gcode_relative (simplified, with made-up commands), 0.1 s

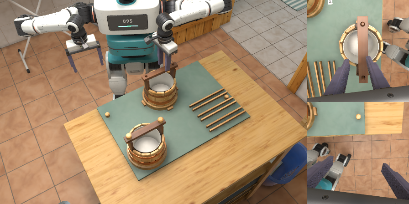R 351 -200 264, 0 0 -100, 30 -95 0, 122. L 374 172 270, 0 -1 -100, -82 -57 0, 42. Base. Camera 1321 109 1282, -58 0 -81, 4 100 -2

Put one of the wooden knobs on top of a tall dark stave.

T2 G91 G1 X2.1 Y24.5 Z-0.3 A0.1 B0.0 C5.9 S39.8
